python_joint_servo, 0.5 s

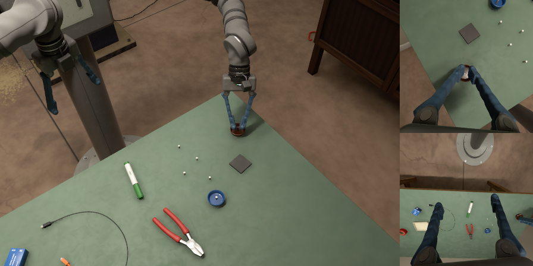R joints 99 37 -76 120 -120 129 -151, 399 -115 1105, 0 0 -100, -19 98 0, 124. L joints 52 52 -53 95 -134 82 -27, 628 276 892, 37 -29 -88, -62 -79 0, 10. Camera 1160 -229 1816, -50 34 -80, 60 80 -4
right.servo_j([1.730, 0.639, -1.332, 2.092, -2.091, 2.244, -2.639])
right.gripper.move(0.124)
left.servo_j([0.915, 0.906, -0.927, 1.666, -2.330, 1.431, -0.473])
left.gripper.move(0.010)

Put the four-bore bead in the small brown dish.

left.servo_j([1.021, 1.016, -0.878, 1.790, -2.272, 1.608, -0.498])
left.gripper.move(0.070)
